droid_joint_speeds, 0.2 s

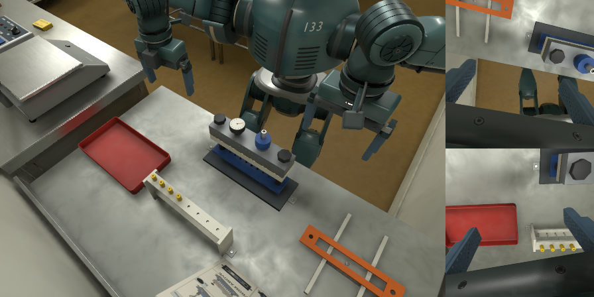R joints 127 56 -100 118 -62 98 -117, 355 -218 297, 0 0 -100, 0 100 0, 110. L joints 125 48 -94 109 -61 103 -129, 381 197 332, 0 -1 -100, -19 -98 1, 110. Torso joints 364. Base. Camera 741 172 730, -49 -32 -81, -47 88 -6

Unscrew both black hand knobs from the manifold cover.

[0.00, 0.00, 0.00, 0.00, 0.00, 0.00, 0.00, 0.00, -0.18, 0.14, 0.16, 0.10, -0.12, 0.06, -0.05, 0.00, 0.001, 0.000, 0.000, 0.00]
